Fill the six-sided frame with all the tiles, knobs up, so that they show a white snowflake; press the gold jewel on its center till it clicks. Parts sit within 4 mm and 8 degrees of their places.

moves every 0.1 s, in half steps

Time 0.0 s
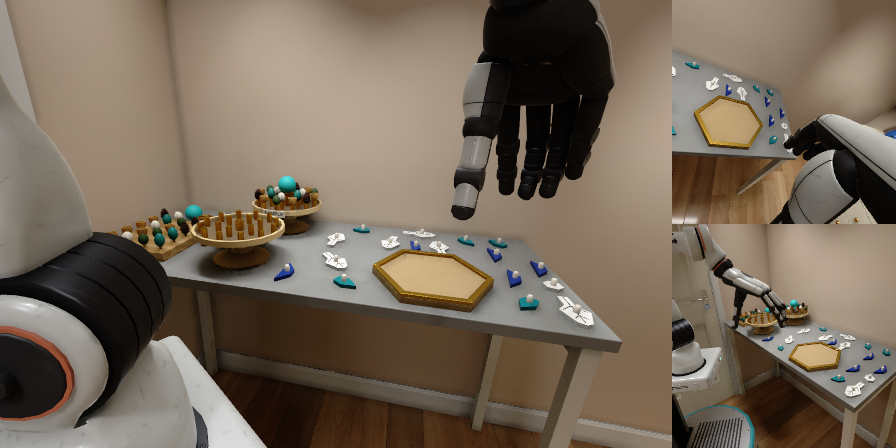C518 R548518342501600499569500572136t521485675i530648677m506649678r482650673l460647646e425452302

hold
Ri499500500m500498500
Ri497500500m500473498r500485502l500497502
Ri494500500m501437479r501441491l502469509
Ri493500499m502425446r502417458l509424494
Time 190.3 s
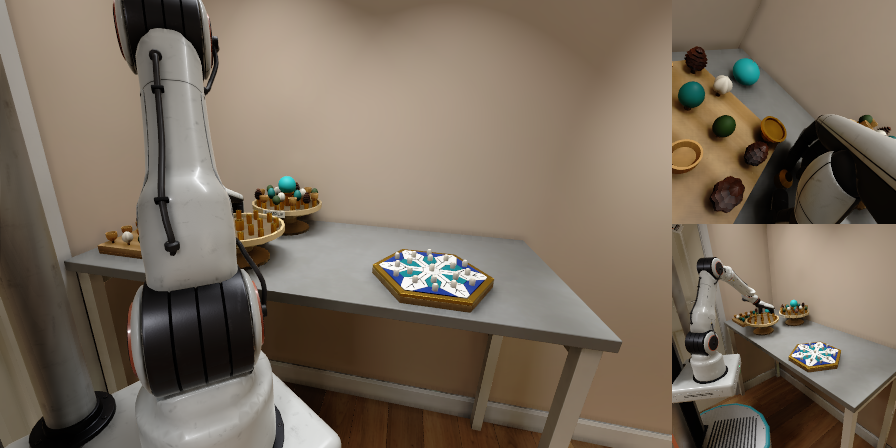C518 R411588480509600503511496599016t524540655i525592656m509562605r486558594l470556585e446475362

Rt500502500i500495500
Rt500502500i500495500
Rt500503500i500495500
Rt500499499i500499499
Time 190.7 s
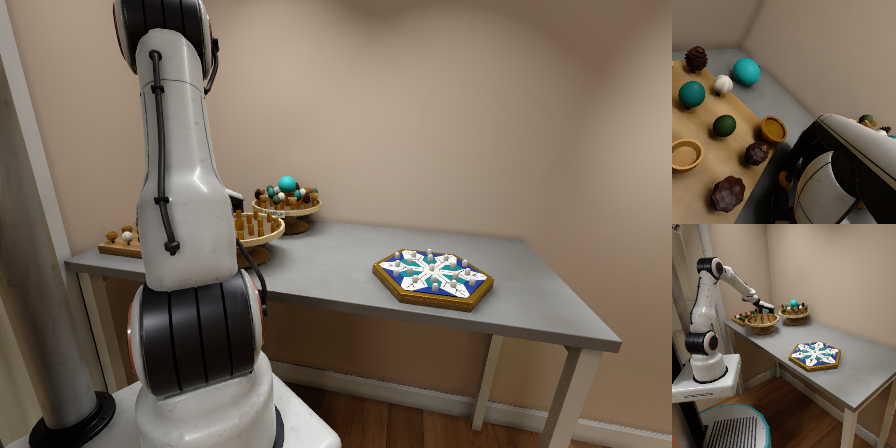C518 R411589480509600503511496599011t524542655i525587657m509562605r486558594l470556585e446475362

R501496499t500501498i500498498m500500499r500500498l501500498
Rt500503498i500497498m500500495r500500496l501500496
Rt500504499i500496499r500500496
Rm500500495r500500496l501501496
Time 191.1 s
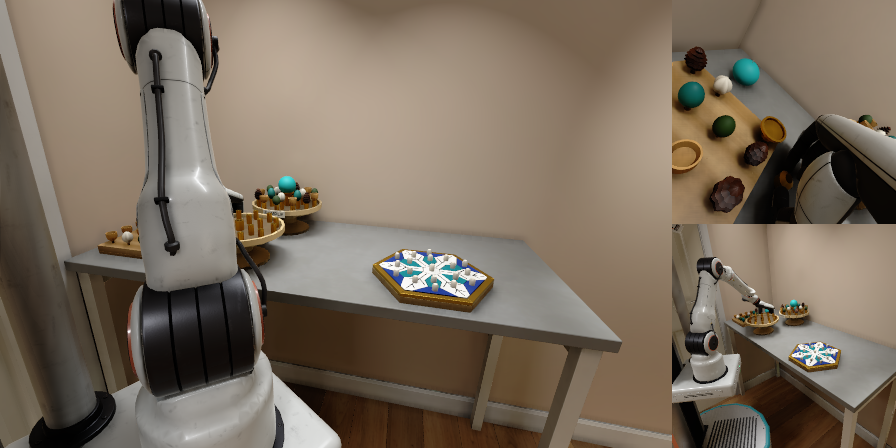C518 R411588480509600503511496599011t524542654i525587656m509562601r486557590l470556581e446475362

Rm500500496r500500496l501501496
Rt501504499i501496499m500500496r500500496
R501488499m500500496r500501496l500501497
R501474499m500500496r500501496l500501497
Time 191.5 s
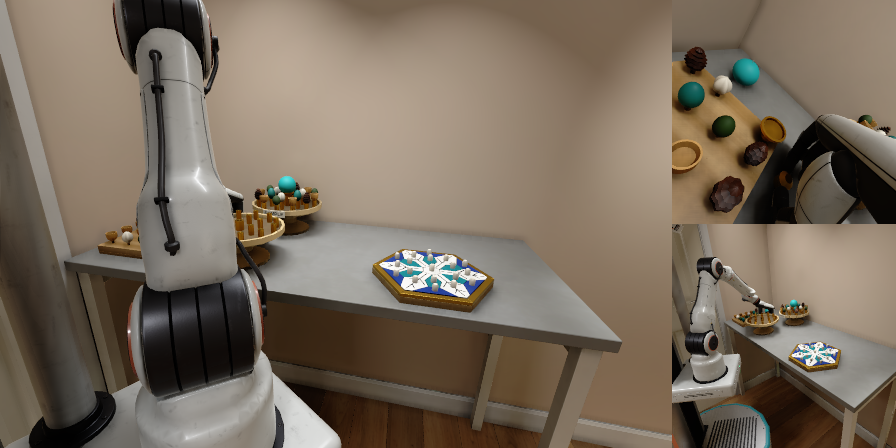C518 R411588480509600503511496599010t525542654i525586657m509562595r486558585l470557577e447475362

R501454501
R503438506500498500500m500501498r499502498l500501498
R510420507499496501500
R521406507497492500500
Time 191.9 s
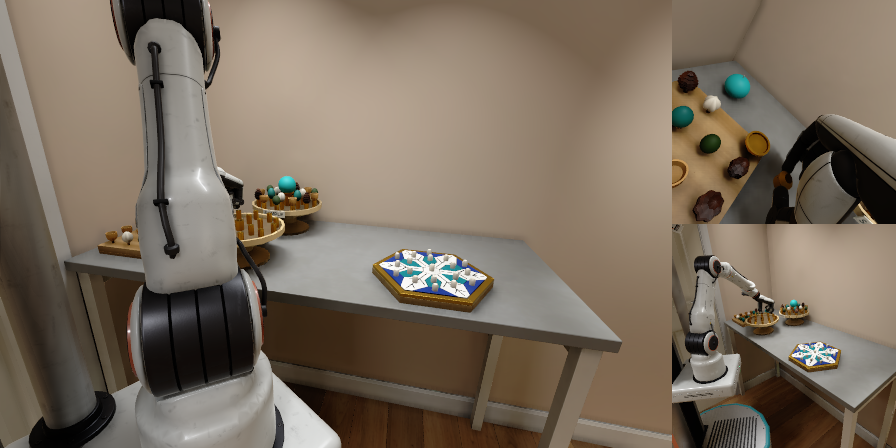C518 R412575481509600503509496599011t525542654i525586657m509563592r486559582l469559574e449473358

R541404495497490500500
R559414482499490501500
R578436461500488500500
R588460449500486500500
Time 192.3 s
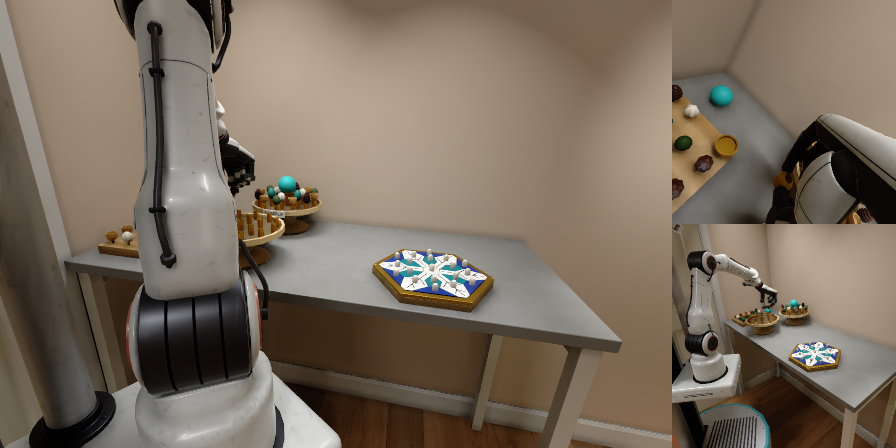C518 R424557478509600503501496600011t525542654i525586657m509563592r486560582l469559574e457468347

R592478441500486500500
R596488440500488500500
R596496443499488501500
R599500445497488500500
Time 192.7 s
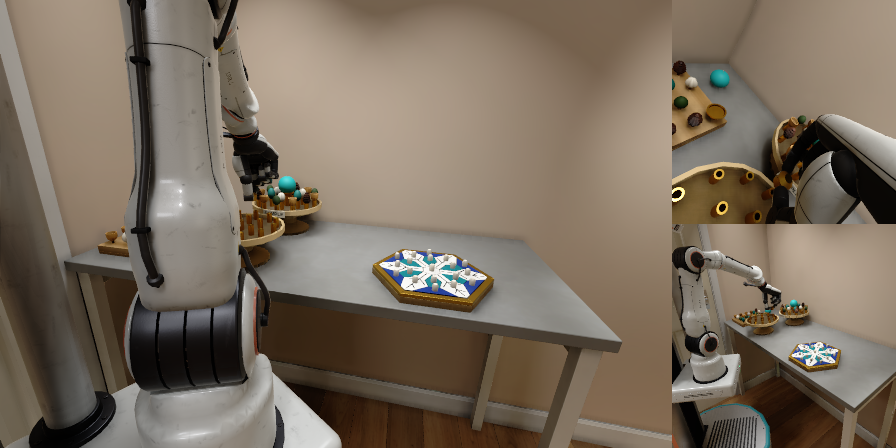C518 R444554466508600505491496600011t525542654i525586657m509563592r486560582l469559574e464464331

R602502451499488499500
R602504457499488499500
R605506457499488499500
R605510457500488500500
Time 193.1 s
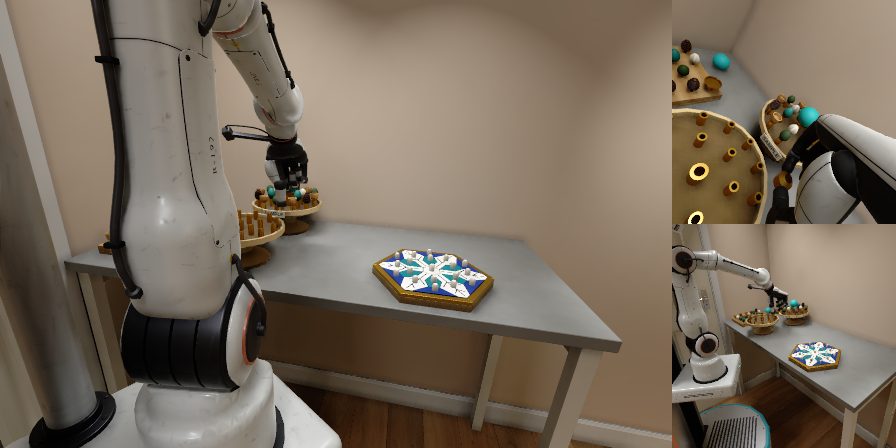C518 R467555456508600506483496598011t525542654i525586657m509563592r486560582l469559574e465464321

R605512459500488500500
R604512461499488499500
R602512460499488499500
R604514458499488499500
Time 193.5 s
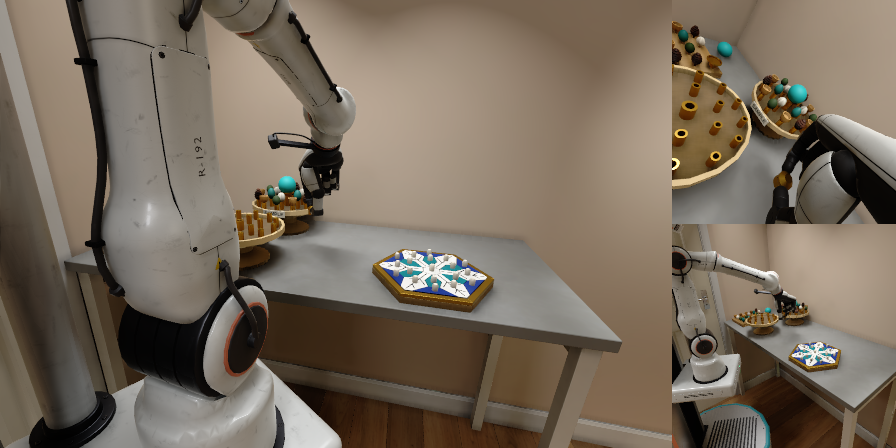C518 R489558447506600507474495596011t525542654i525586657m509563592r486560582l469559574e464464320

R607516458499488499500
R605516459499488499500
R605516459499488499500
R605516459497490497500
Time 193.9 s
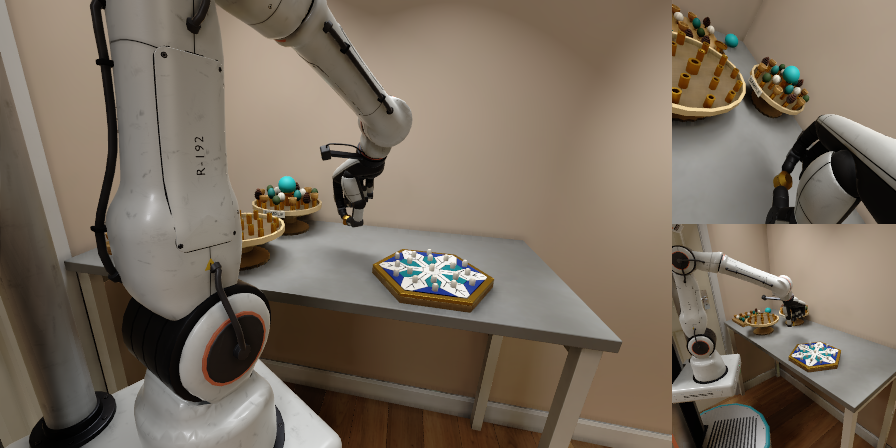C518 R512561439506600508466495594011t525542654i525586657m509563592r486560582l469559574e468464326

R605516459497490497500
R604516461499488499500
R604516461499488499500
R602518460497488497500
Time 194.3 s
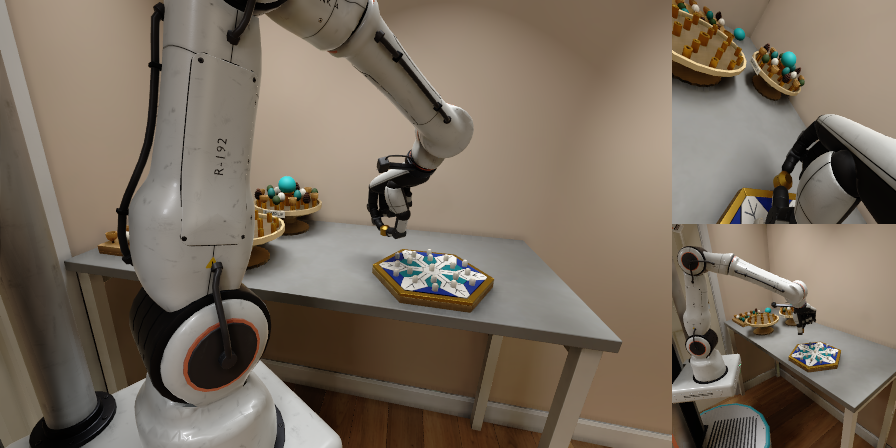C518 R535565430505600508458494591011t525542654i525586657m509563592r486560582l469559574e478465333

R602522460497488497500
R598526461499490499500
R581532467499492499500
R562538476499494499500
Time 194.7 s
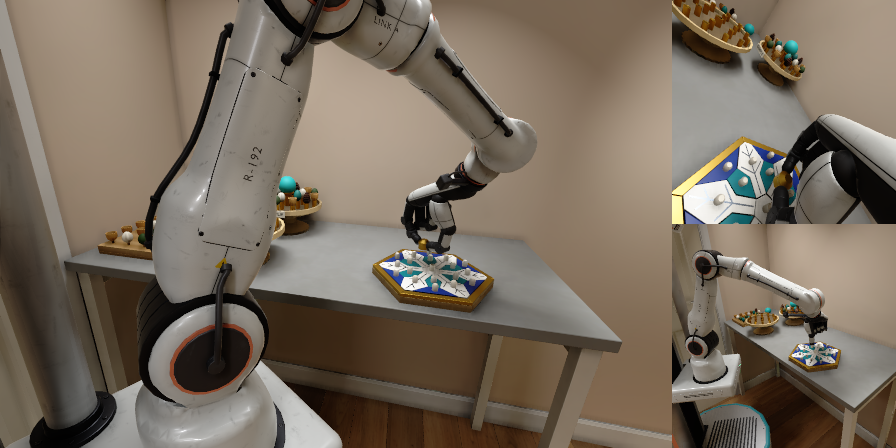C518 R556570422505599509451495587011t525542654i525586657m509563592r486560582l469559574e492469339

R532536487
R511528494499498499500
R500516497
hold
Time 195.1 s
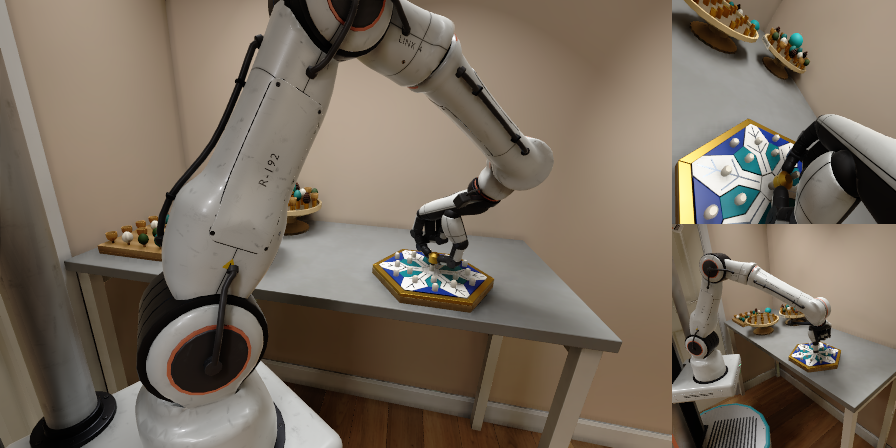C518 R560577421504600508449495586011t525542654i525586657m509563592r486560582l469559574e498472341

hold
hold
hold
hold
R497498497
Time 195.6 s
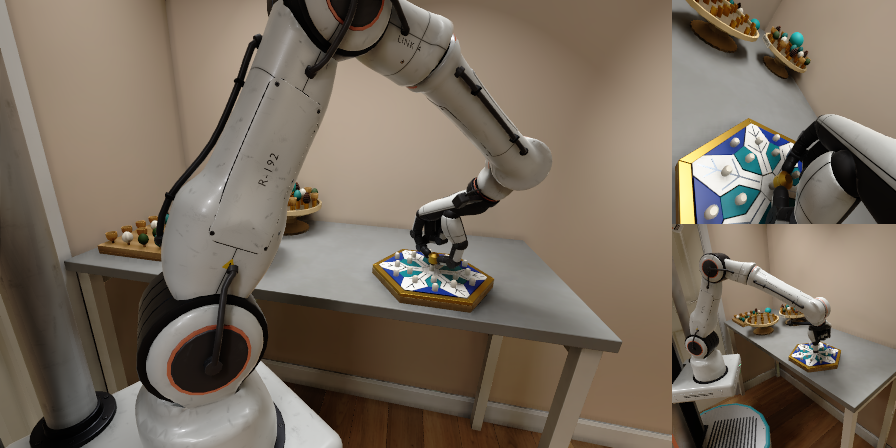C518 R560577421505600508449496586011t525542654i525586657m509563592r486560582l469559574e497472341

hold
hold
hold
R497500500499500499500
R496504502498500496500
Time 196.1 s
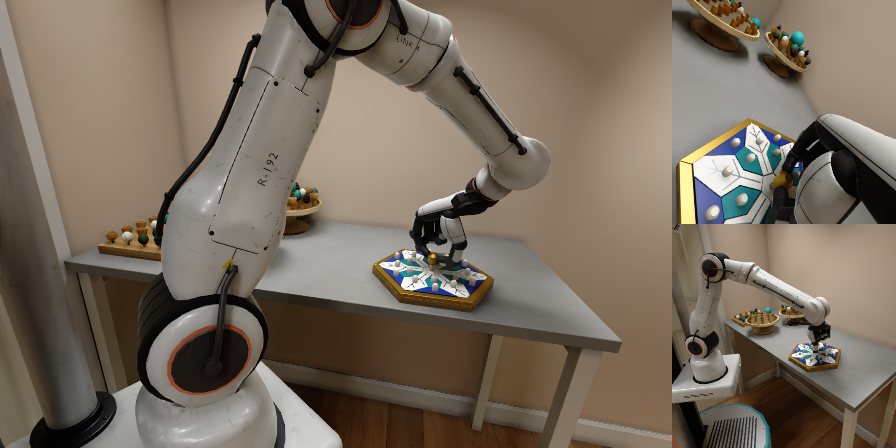C518 R560577421506600507449496586011t525542654i525586657m509563592r486560582l469559574e497471341

R496508502498500496500
R497510500
R499512499
R499510499
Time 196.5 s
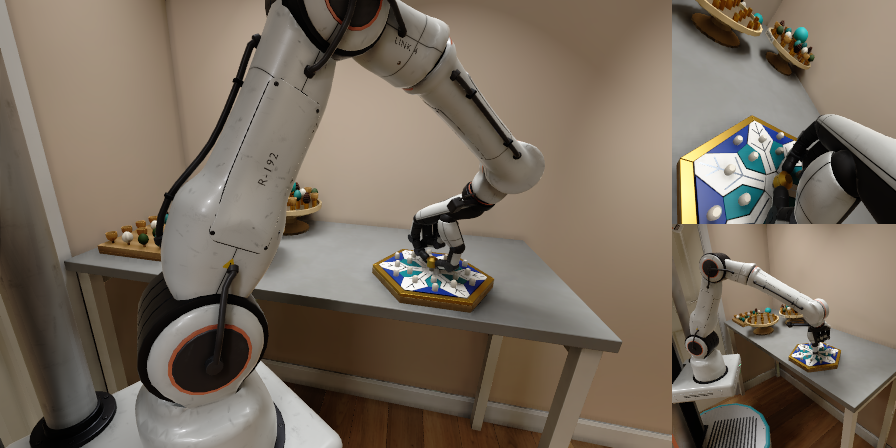C518 R560580421507600507449498586011t525542654i525586657m509563592r486560582l469559574e497471342

R499506499
R499504499
hold
hold
hold
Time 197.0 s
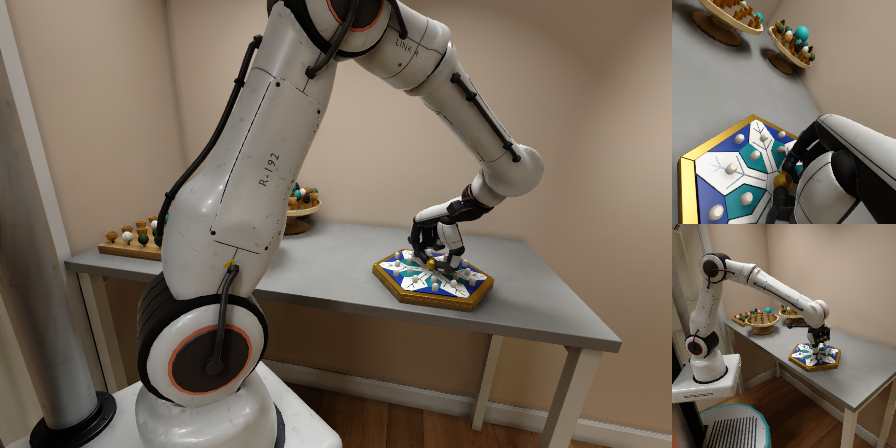C518 R560581421507600507449498586011t525542654i525586657m509563592r486560582l469559574e497472342

Rt500502500i500498499
Rt501500500i500499500
Rt500499500i500501500
Rt500498500i500502500
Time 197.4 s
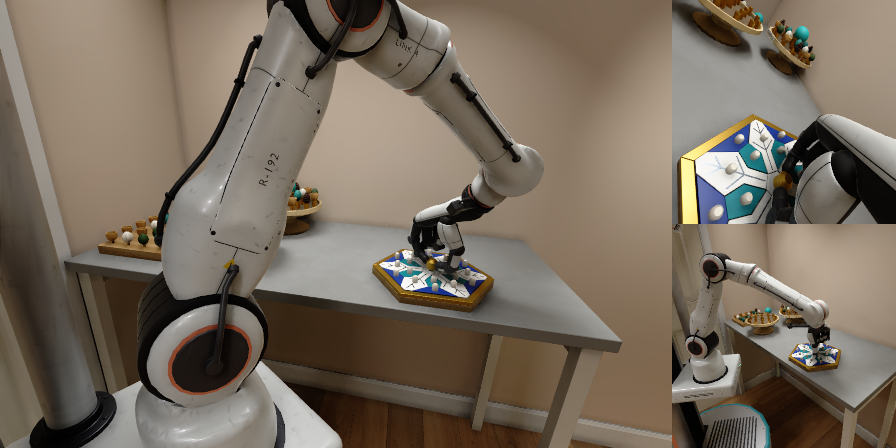C518 R560581421507600507449498586013t525541655i525588657m509563592r486560582l469559574e497472342

Rt500498500i500503500
Rt500497500i500503500
Rt499497500i499506500m500499505r500498503l500499502
Rt499499500m500499508r500496505
Rm500500509r500498509l501497505
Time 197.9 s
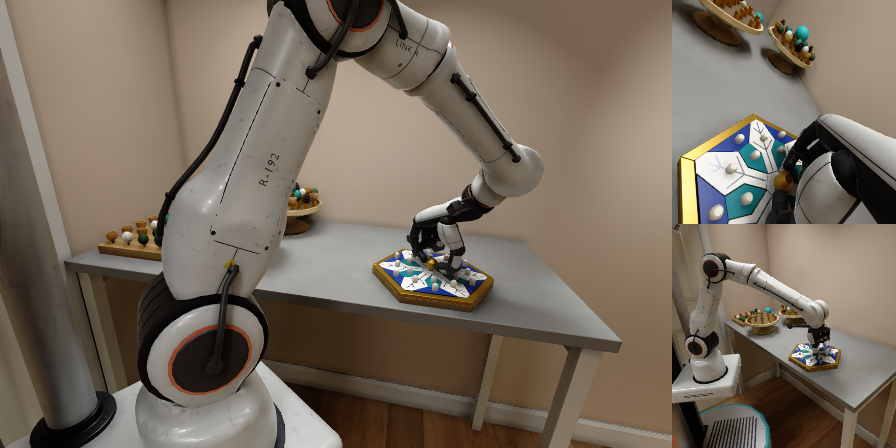C518 R560581421507600507449498586019t524538655i524594657m509562597r486557585l469558576e497472342

Rt500501500m500500507l501497505
Rm500500505r500501505l500499503
R499496499l500500502
R499494499r500500502l501500502
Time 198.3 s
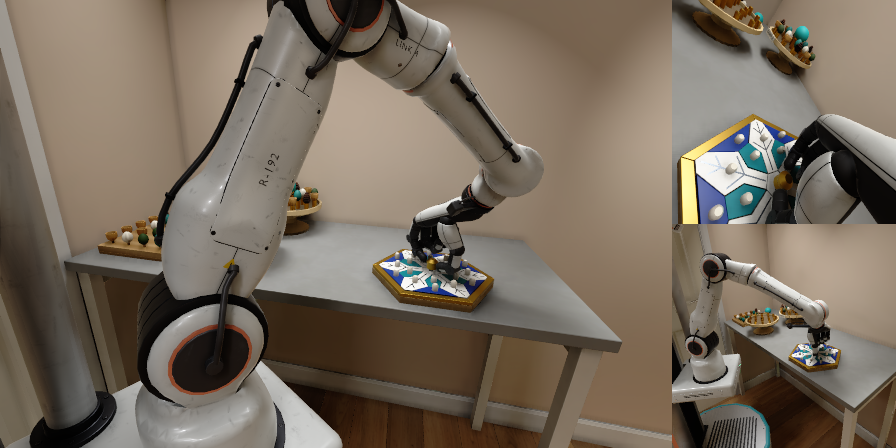C518 R560581421507600507449498586018t524539655i524594657m509562605r486557592l469556581e497472342

R499490499l501500502
R499486499r500500501l501500503
R499480499
R500478497497500506500t500505500i500495500
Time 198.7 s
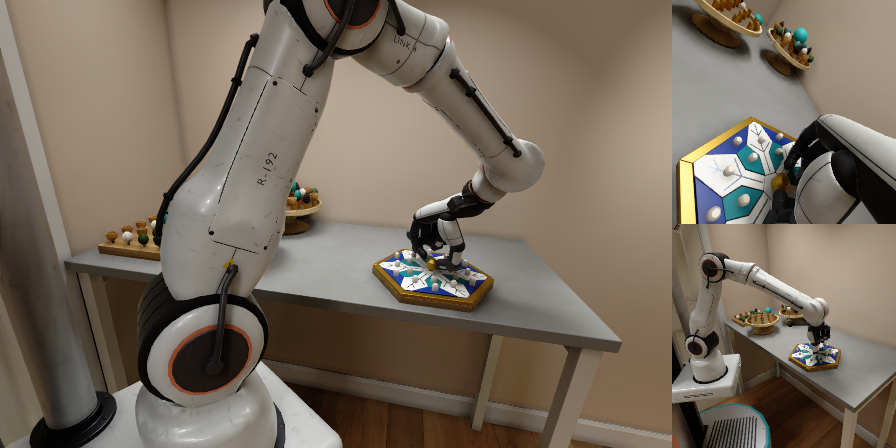C518 R560578421507599507449498586018t524539655i524594657m509562605r486557594l470555584e496471341

R504478496493500516500
R506484494495500517500i500495500
R503488497t500502500i501495500
R499490499499500504500i501495500
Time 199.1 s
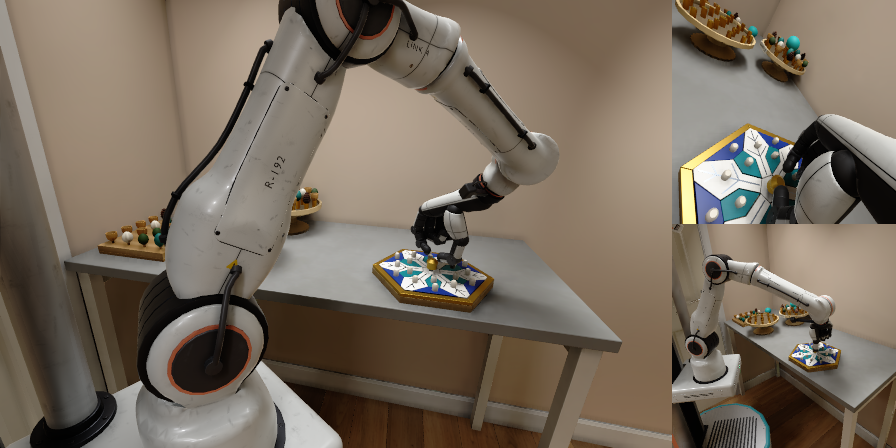C518 R560575420498600504449496586010t524544655i525588657m509562605r486557594l470555584e500473343

Rt500502500i501494500
Rt500503500i500494500
Rt500504500i500494500
Rt500504500i501494500
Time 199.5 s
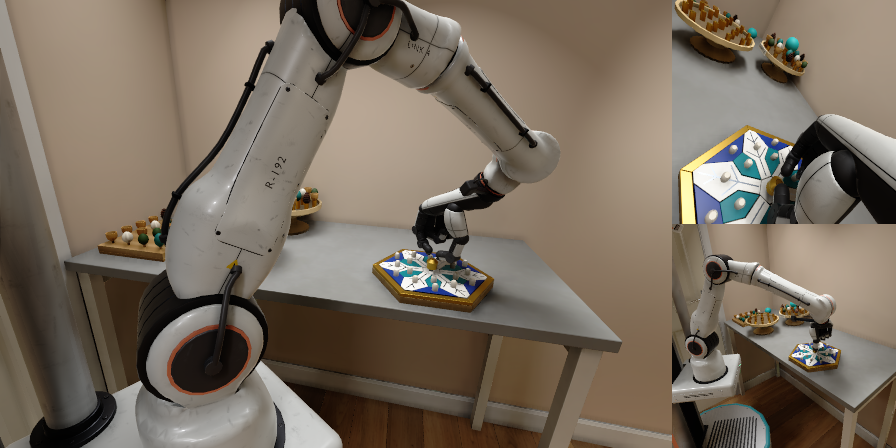C518 R560574420497600503449496586003t524547655i526581657m509562605r486557594l470555584e500473343

R500502497t500504500i501494500
R500504497t500504500i501494500
R499506499t500504500
R499508499t500505500i500498499
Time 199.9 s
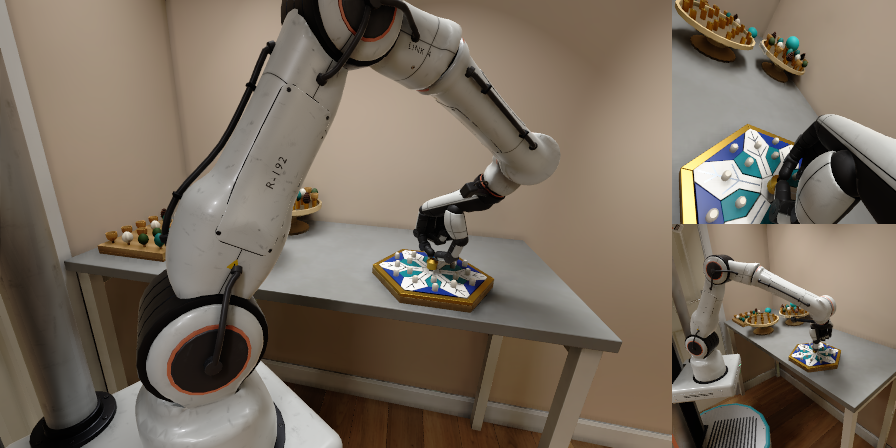C518 R560575420497600503449496586000t524552655i527574657m509562605r486557594l470555584e500473343

R499512499t500505500
R499514499t500505500
R499518499t500505500
R499522499t501504498i501496498r500500499
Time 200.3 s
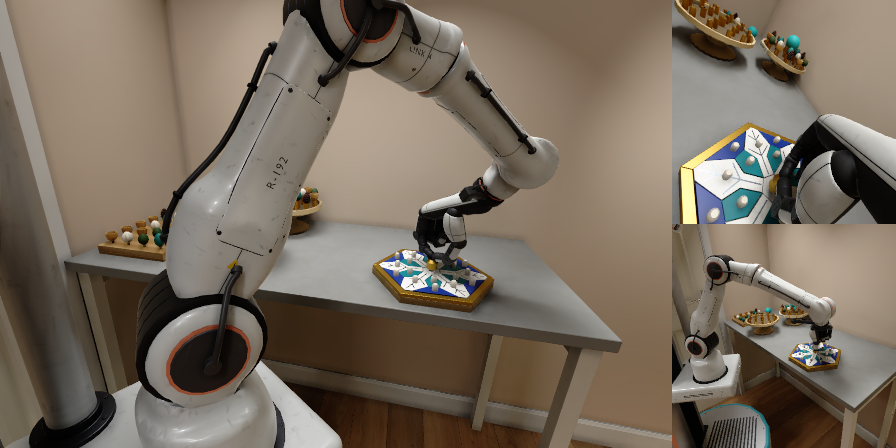C518 R560577420497600504450495586000t524557654i527574656m509562605r486557594l470555584e501474343

R500526497t503514492i503486492m500500497r500501496l500501497
R499530499t504524486i505477485m500499495r500500496l501500496
R499532499t505526485i506476484r500500496l501501496
R497532497m500500495r500500496l501501496
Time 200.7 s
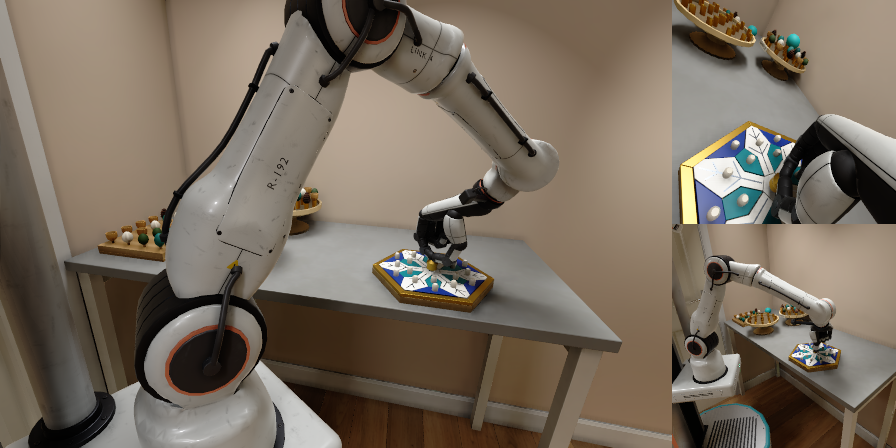C518 R560578420497600504450495586000t524557652i527572653m509561601r486557590l470556580e502474344

Ri505477486m500500495r500500496
Rm500500496r500501496l500501497
Rt500497503i499502504m499500508r500500507l500498507
Rt500500503
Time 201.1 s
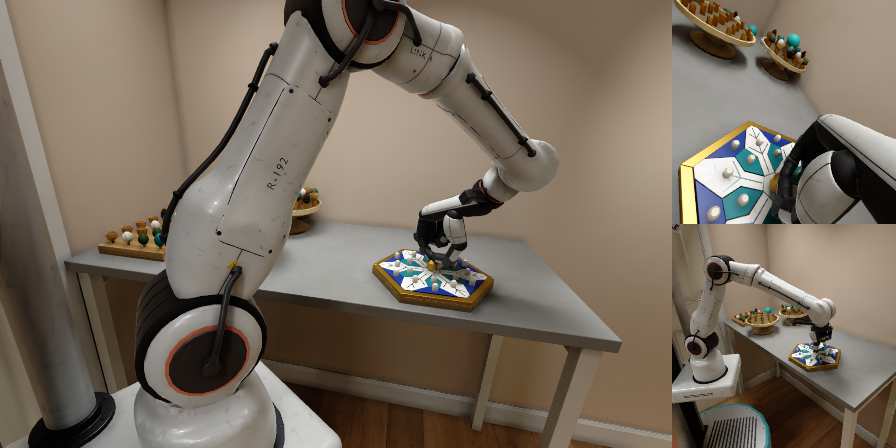C518 R560578420497600504450495586000t524557652i527572653m509561598r486557587l470556579e501474344

R497532497t500500503l500499506
Rt500500503
R497534497
hold
Rt501499501i500501502l500500499
Rt502510496i502491496m500501497r500500496l500501497
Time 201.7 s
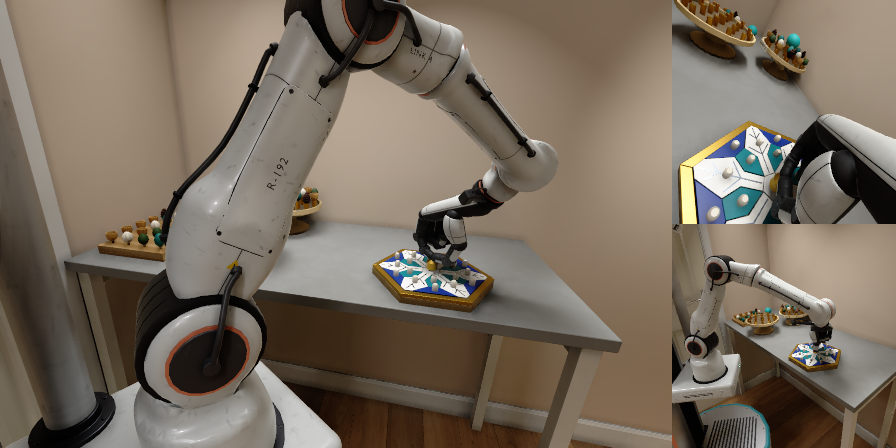C518 R560578421497600504450495586000t525557651i528573652m509561605r486557594l469555584e501474344

Rt504520490i504482490m500500495l501501496
R497530497t504524488i504479488r500500496l501501496
R497520497t504523489m500500496r500500496l501501496
R497506497t504522489i504481489m500500497
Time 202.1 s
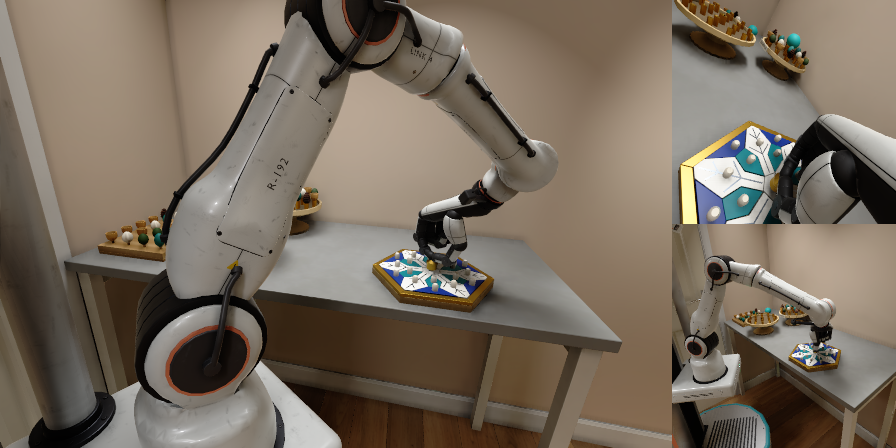C518 R560578420497600504450495586000t524557651i527572652m509562599r486557588l470557579e501474344

R497482497t503511495i502492495m500500499r499500500l501500500
R499454499t500491502i498513502m500500503r500500503l500499502
R499420499t500480502i497526504m500500507r500501505
R496404493t499477504i496525504m500500507r500501505l500499502
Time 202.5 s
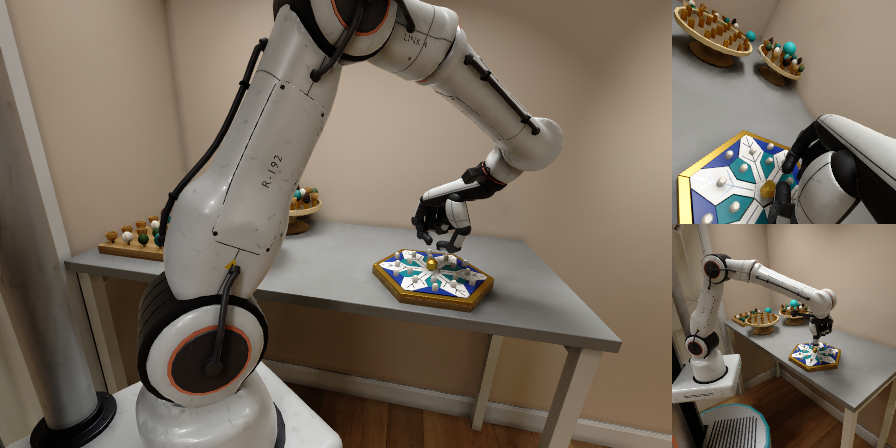C518 R560566420497600504449496586012t524544653i526591656m509562603r486557591l470556580e499472342

R485400483i497514501m500500504r500500503l500500502
R474412472t499494501i498504500r500499502l500500503
R462444461
R457476456l501500502
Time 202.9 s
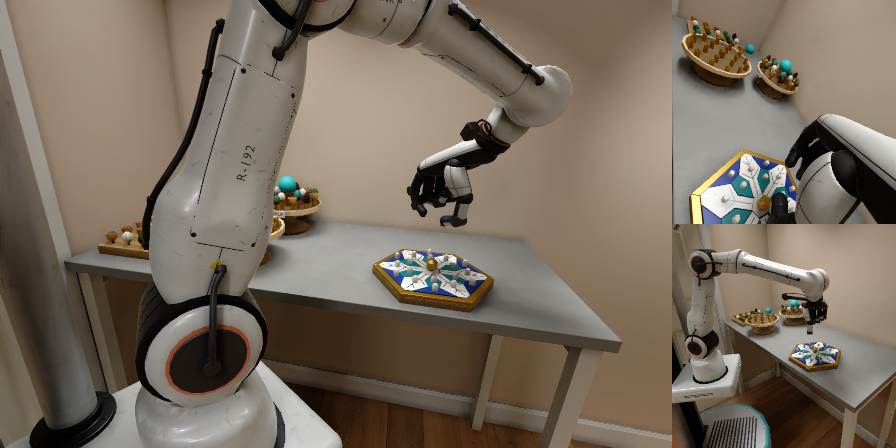C518 R554551414498600504450496586025t523534655i523599656m509562606r486557594l469556583e489468336

R464496463
R477500475
hold
hold
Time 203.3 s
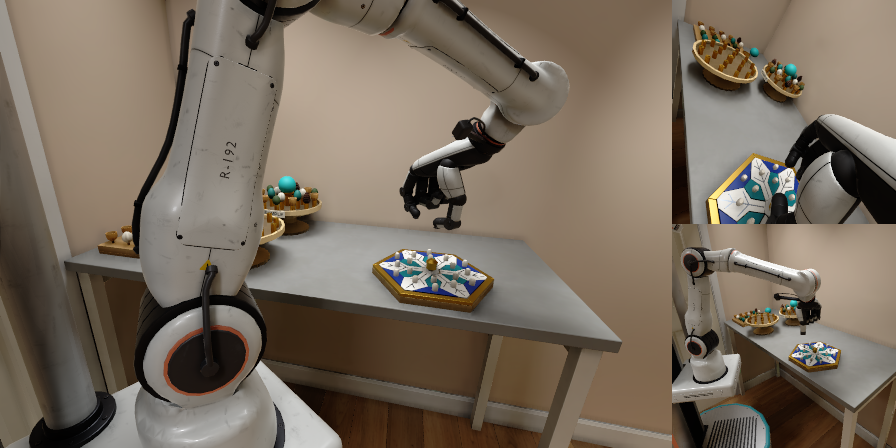C518 R550551410498600504450496586026t523534655i523599656m509562606r486557594l470556584e484466332

R499500499
hold
R499500499
hold
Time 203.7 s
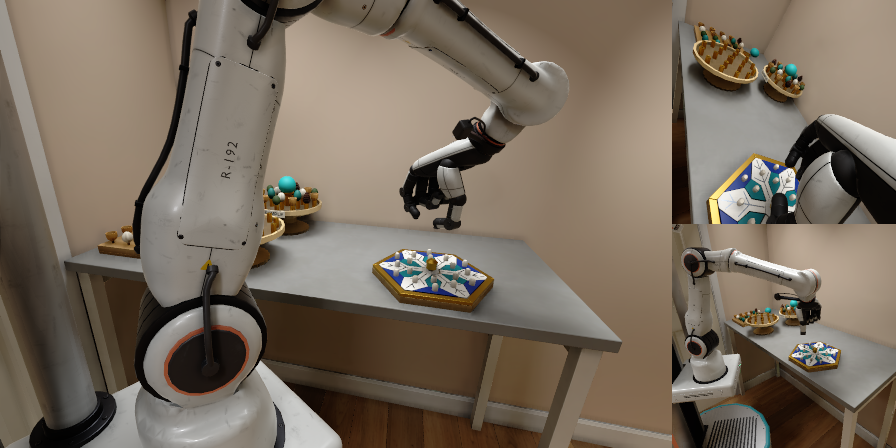C518 R550551410497600503449496586026t523534655i523599656m509562606r486557594l470556584e484466333

hold
hold
hold
hold
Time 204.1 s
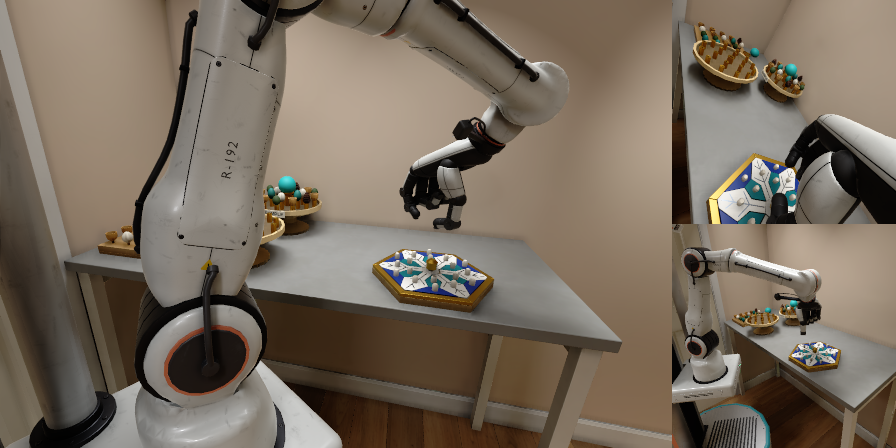C518 R550551410497600503449496586026t523534655i523599656m509562606r486557594l470556584e484466333

done
